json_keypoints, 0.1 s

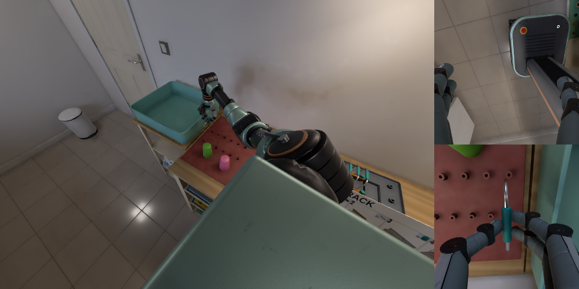R 559 -537 1018, 4 0 -100, 99 15 4, 7, tips 0 -12 145, 12 12 146, -12 12 147. L 146 259 867, -5 -4 -100, -16 -99 4, 126, tips 0 75 145, 12 -74 147, -12 -74 147. Base. Head -50 51. Camera 101 -59 1602, 40 -48 -78, -77 -64 0
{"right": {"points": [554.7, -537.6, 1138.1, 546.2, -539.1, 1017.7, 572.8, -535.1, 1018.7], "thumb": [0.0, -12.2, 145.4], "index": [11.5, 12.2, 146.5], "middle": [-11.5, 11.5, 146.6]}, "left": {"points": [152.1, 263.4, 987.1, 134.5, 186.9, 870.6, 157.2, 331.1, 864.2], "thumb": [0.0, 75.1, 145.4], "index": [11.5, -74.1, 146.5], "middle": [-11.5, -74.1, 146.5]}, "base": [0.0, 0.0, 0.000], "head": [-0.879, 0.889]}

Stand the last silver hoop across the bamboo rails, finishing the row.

{"right": {"points": [528.6, -566.5, 1164.8, 523.4, -567.8, 1044.5, 542.9, -563.5, 1045.3], "thumb": [0.0, -1.3, 140.6], "index": [11.5, 4.3, 143.6], "middle": [-11.5, 2.7, 142.9]}, "left": {"points": [151.6, 263.1, 987.3, 134.1, 186.7, 870.7, 156.8, 330.9, 864.4]}, "base": [0.0, 0.1, 0.001], "head": [-0.878, 0.889]}
